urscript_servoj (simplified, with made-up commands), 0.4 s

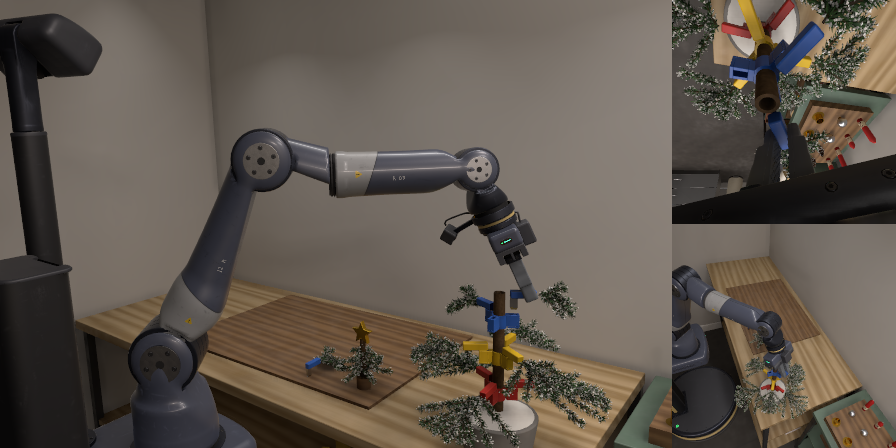R joints 50 34 56 -5 67 12, 436 -474 297, 19 -36 -91, 87 48 0, 11. Torso joints 507. Base. Camera -466 -814 590, 76 63 -18, 63 -77 -4
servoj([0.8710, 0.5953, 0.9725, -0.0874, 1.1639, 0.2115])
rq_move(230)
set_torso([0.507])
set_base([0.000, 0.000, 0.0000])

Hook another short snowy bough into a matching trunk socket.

servoj([0.8685, 0.5966, 1.0098, -0.0900, 1.1249, 0.2192])
rq_move(255)
